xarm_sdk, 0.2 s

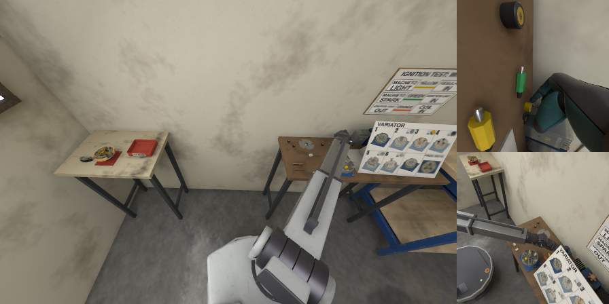R 651 -735 15, -9 -78 -62, 99 -12 0, 9, tips 15 28 122, 15 67 123, 6 36 87, -9 31 78, -18 32 70. Base. Camera 31 158 760, 65 -9 -75, -14 -99 0
arm.set_servo_cartesian([651.3, -734.7, 15.2, 179.9, 51.9, 83.1])
arm.set_gripper_position(84)
arm.move_thumb(14.9, 27.6, 122.1)
arm.move_index(15.2, 67.3, 122.9)
arm.move_middle(6.1, 36.1, 86.7)
arm.move_ring(-9.1, 30.9, 78.2)
arm.move_little(-18.3, 32.3, 69.8)
base.move(0.0, 0.0, 0.0)

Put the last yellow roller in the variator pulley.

arm.set_servo_cartesian([651.3, -734.7, 15.2, 179.9, 52.0, 83.0])
arm.set_gripper_position(33)
arm.move_thumb(14.9, 32.1, 122.1)
arm.move_index(15.7, 62.3, 122.4)
arm.move_middle(5.9, 35.9, 86.4)
arm.move_ring(-9.1, 30.7, 77.5)
arm.move_little(-18.1, 32.8, 70.7)
